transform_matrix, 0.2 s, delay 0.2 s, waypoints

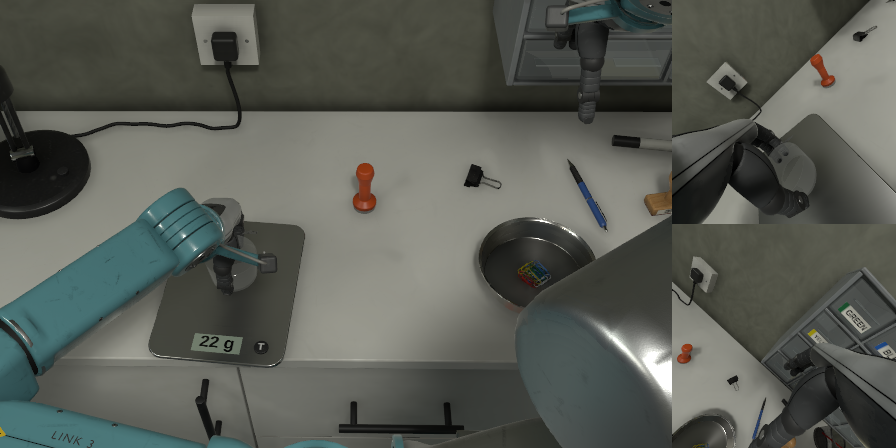R 567 -19 302, 0 0 -100, 100 0 0, 96, tips 15 -12 123, 21 106 124, 4 106 125. L 506 374 42, 0 0 -100, -100 0 0, 56, tips 15 -11 125, 21 -83 126, 4 -81 126. Camera -60 216 820, 63 2 -78, 2 -100 -1
right matrix: -0.001 1.000 0.000 0.567 1.000 0.001 0.000 -0.019 0.000 0.000 -1.000 0.302; gripper: 0.096; thumb: 0.015 -0.012 0.123; index: 0.021 0.106 0.124; middle: 0.004 0.106 0.125
left matrix: 0.000 -1.000 0.000 0.506 -1.000 0.000 -0.001 0.374 0.001 0.000 -1.000 0.042; gripper: 0.056; thumb: 0.015 -0.011 0.125; index: 0.021 -0.083 0.126; middle: 0.004 -0.081 0.126

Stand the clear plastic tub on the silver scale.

left matrix: 0.000 -1.000 0.000 0.506 -1.000 0.000 0.000 0.374 0.000 0.000 -1.000 0.042; gripper: 0.062; thumb: 0.015 -0.008 0.124; index: 0.021 -0.087 0.126; middle: 0.004 -0.085 0.126
